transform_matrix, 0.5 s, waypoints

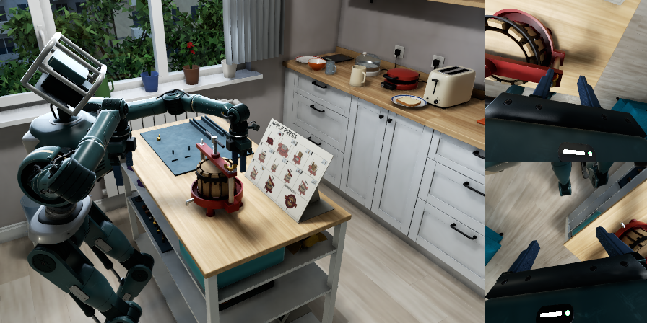R 248 -151 360, -1 0 -100, -1 100 0, 110. L 598 76 249, -1 0 -100, 51 -86 0, 47. Base. Camera 630 -1225 1000, -1 87 -49, 100 1 -1
right matrix: -1.000 -0.011 -0.006 0.248 -0.011 1.000 -0.004 -0.151 0.006 -0.004 -1.000 0.360; gripper: 0.110
left matrix: 0.860 0.511 -0.007 0.598 0.511 -0.860 0.000 0.076 -0.006 -0.004 -1.000 0.249; gripper: 0.047
base: 0.000 0.000 0.000

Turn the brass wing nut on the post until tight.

right matrix: -1.000 -0.011 -0.006 0.248 -0.011 1.000 -0.003 -0.151 0.006 -0.003 -1.000 0.360
left matrix: 0.861 0.508 0.000 0.573 0.508 -0.861 -0.002 0.045 -0.001 0.002 -1.000 0.249; gripper: 0.046
base: 0.000 0.000 -0.001
